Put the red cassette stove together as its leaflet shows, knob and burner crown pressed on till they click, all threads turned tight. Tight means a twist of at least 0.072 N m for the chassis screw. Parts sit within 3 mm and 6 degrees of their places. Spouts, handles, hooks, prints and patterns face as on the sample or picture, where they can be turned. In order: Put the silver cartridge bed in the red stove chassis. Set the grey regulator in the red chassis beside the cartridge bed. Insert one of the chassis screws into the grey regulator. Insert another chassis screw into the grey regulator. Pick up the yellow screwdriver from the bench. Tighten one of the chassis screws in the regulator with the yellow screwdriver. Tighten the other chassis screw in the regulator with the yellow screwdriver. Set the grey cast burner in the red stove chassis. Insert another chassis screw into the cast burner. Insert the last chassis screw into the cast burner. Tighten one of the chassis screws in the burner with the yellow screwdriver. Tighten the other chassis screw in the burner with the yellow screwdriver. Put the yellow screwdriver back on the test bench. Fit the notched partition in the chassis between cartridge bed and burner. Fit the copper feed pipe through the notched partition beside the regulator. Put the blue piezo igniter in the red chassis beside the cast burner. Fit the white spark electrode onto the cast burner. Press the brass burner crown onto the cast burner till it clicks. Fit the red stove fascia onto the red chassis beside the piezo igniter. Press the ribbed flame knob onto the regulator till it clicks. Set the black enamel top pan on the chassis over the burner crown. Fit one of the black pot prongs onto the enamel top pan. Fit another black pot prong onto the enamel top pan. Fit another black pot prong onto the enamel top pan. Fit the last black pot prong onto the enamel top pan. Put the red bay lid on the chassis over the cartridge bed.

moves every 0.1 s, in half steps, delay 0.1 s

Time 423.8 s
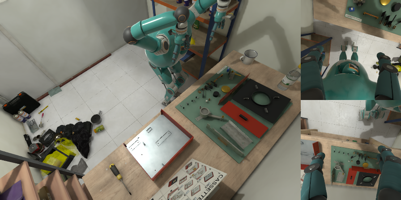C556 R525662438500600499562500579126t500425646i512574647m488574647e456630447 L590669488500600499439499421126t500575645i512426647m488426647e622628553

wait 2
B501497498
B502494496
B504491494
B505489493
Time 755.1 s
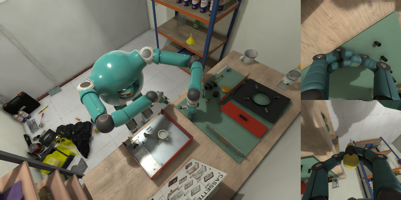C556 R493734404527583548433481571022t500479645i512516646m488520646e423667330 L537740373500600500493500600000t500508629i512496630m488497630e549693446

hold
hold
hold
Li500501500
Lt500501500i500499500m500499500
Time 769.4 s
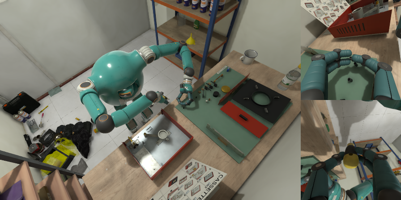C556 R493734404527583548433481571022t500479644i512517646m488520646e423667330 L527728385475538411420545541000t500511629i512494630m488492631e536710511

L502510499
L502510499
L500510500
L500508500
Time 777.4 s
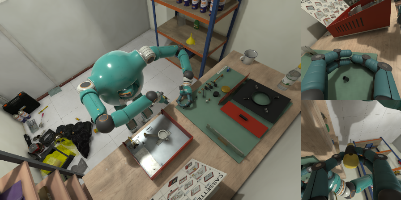C556 R493734404527583548433481571022t500479644i512517646m488520646e423667330 L527734384476532409422549538001t500511630i512494630m488492631e531720512

Lt500504500i500494500m500494500
Lt500504500i500493500m500494500
hold
hold
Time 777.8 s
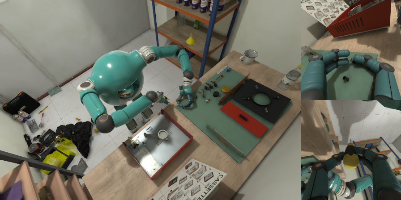C556 R493734404527583548433481571022t500479644i512517646m488520646e423667330 L527734384476532409422549538011t500515630i512488630m488486631e531720512

hold
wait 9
L500498500
L500494500
L500490500
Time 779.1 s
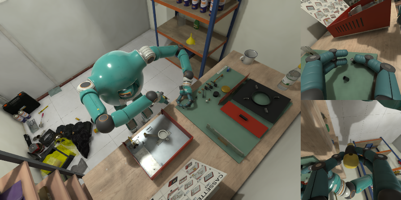C556 R493734404527583548433481571022t500479644i512517646m488520646e423667330 L527734384476532409422549538014t500516629i512486630m488485631e532719512

L500488500
L500488500
L500492500
hold
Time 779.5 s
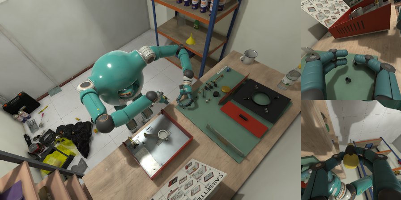C556 R493734404527583548433481571022t500479644i512517646m488520646e423667330 L527731384476532409422549538014t500516629i512486630m488485631e532718512

hold
hold
R498488501 L500492500
R497474503 L500486500504498501500
R495454504 L500480500513494500500
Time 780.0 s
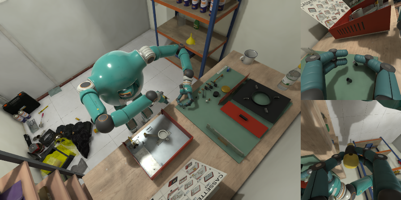C556 R493731404527583548433481571022t500479644i512517646m488520646e423666330 L527730384476533409422549538014t500516629i512486630m488485631e533715512

R490436501 L500476500523490501500
R484426495 L498478501532486502500
R477422488 L498484501539482504500
R473422481 L498488501543480503500
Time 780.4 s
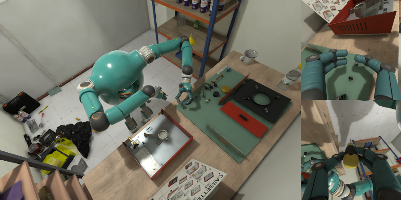C556 R490715403527583548433481571022t500479644i512517646m488520646e417658329 L527726385484553417417539540014t500516629i512486630m488485631e541693508

R470424478e457462491 L500490500543480503500e526440451
R467428475 L503490501541478503500e525494441
R468430473 L500492500541480503500e529520434
R465432471 L499492498542482505500e529520421
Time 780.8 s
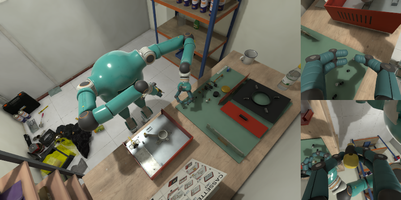C556 R483701399527583548433481571022t500479644i512517646m488520646e410652327 L527724385494574433411526537014t500516629i512486630m488485631e545686499

R462428468 L501490497543480503500e527516409
R460432467 L499490498543480503500
R462434468 L499490498543482503500
R465434469 L502490499543482503500
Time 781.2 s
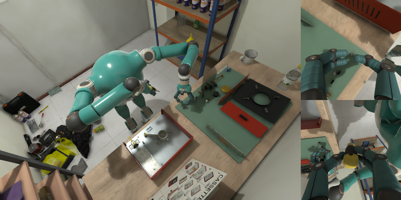C556 R475686392527583548432481571022t500479644i512517646m488520646e398647325 L527723385499591459405512530014t500516629i512486630m488485631e551690481

R465440471 L500492500543480503500
R474456479 L499492498540482502500e501480418
R483472487 L499494498536484501500e498464435
R492486494 L502496499527488500500e497468457
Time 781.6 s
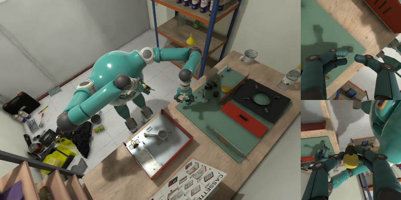C556 R468674387527583549432481571022t500479644i512517646m488520646e389645324 L527722386500600492401502517014t500516629i512486630m488485631e552686458

L502496499517492501500
L500500500509496501500
Le499494498
hold
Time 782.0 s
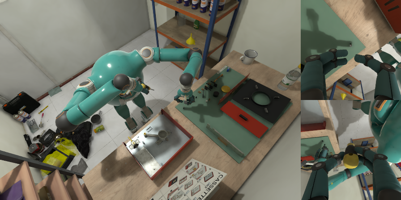C556 R468674387527583549432481571022t500479644i512517646m488520646e389644324 L527721386500600500401500513014t500516629i512486630m488485631e551683454

R500498500
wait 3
R500500500 L502500499
hold
hold
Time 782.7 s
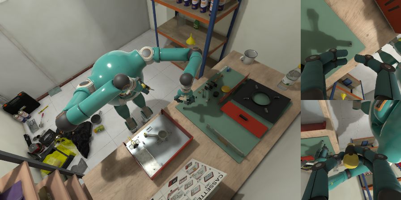C556 R468673387527583549432481571022t500479644i512517646m488520646e389644324 L528721386500600500401500513014t500516629i512486630m488485631e551683454

hold
Lt500502502i500498502m500498501
Lt500512511i500487511m500488510
Lt500531517i500466518m500467517
Lt500546515i500455515m500455515
Lt500542506i500459506m500459506
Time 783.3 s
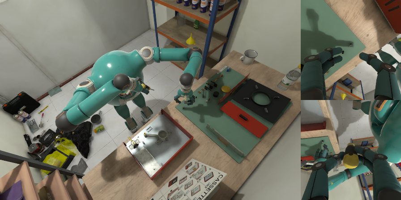C556 R468673387527583549432481571022t500479644i512517646m488520646e389644324 L528721386500600500401500513073t500545647i512455648m488455648e551683454

Lt500529499
Lt500515497i500485497m500485497
Li500492498
hold
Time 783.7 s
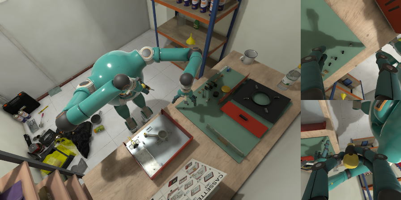C556 R468673387527583549432481571022t500479644i512517646m488520646e389644324 L528721386500600500401500513126t500574646i512428647m488428647e551683454

Lt500493500i500508501
Lt500484504i500522505
Lt500462507i500532506
Lt500462505i500532503
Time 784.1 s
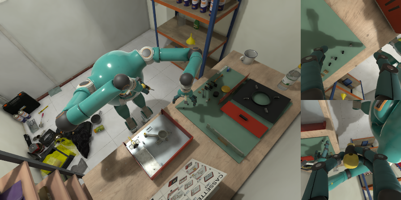C556 R468673387527583549432481571022t500479644i512517646m488520646e389644324 L528721386500600500401500513104t500557650i512446651m488427647e551683454

Lt500471501i500531499
Lt500483498i500525497
Lt500488497i500519495
Lt500488495i500512496
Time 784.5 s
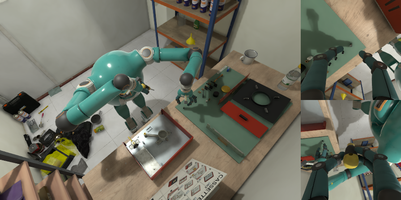C556 R468673387527583549432481571022t500479644i512517646m488520646e389644324 L528721386500600500401500513056t500526651i512479649m488427647e551683454

Lt500490495
hold
Lt500497498
hold
hold
